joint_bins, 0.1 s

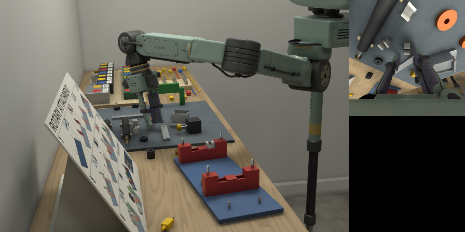R joints -33 107 88 87 73 108 2, 732 -62 48, -14 22 -97, -83 -56 0, 30. Torso joints 590. Base. Camera 1058 1336 483, -26 -92 -29, -96 29 -5

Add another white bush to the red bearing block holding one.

128 128 129 128 128 127 128 65 129 128 128 128
